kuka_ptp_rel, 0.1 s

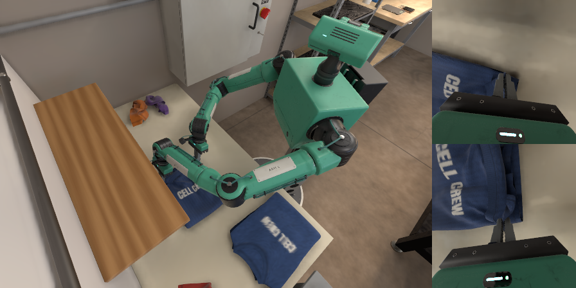R joints 51 23 -67 101 56 -83 37, 553 -2 829, 11 27 -96, 51 -84 -18, 5. L joints 75 12 -91 61 61 -84 83, 742 100 829, 19 25 -95, 52 -85 -12, 4. Torso joints 643. Base. Camera 593 582 1776, -13 -57 -81, -99 16 5

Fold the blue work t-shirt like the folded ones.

R: PTP_REL {A1 0.12, A2 -0.15, A3 -0.22, A4 -0.06, A5 -0.33, A6 -0.31, A7 0.09}
R: GRIP(6.8)
L: GRIP(0.0)
